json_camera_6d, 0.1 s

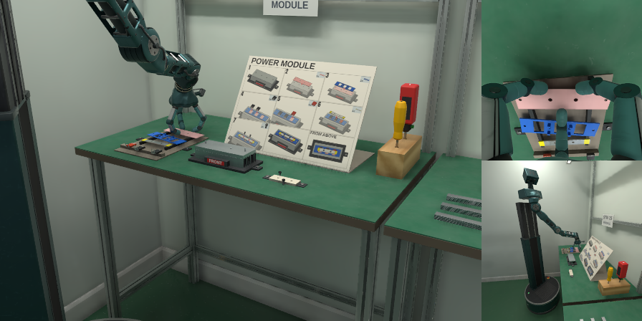R -190 -99 1692, 1 94 34, 37 32 -87, 48, tips 0 -32 140, 28 16 140, -29 17 141. Base. Camera 1303, -1 -94 -34
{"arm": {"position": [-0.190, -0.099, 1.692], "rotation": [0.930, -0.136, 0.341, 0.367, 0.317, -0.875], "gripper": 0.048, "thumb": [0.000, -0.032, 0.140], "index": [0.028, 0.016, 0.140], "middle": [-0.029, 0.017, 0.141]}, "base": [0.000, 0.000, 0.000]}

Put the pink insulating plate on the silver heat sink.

{"arm": {"position": [-0.191, -0.108, 1.689], "rotation": [0.930, -0.136, 0.341, 0.367, 0.317, -0.875], "gripper": 0.034, "thumb": [0.000, -0.031, 0.139], "index": [0.026, 0.015, 0.140], "middle": [-0.025, 0.015, 0.139]}, "base": [0.000, 0.000, -0.001]}
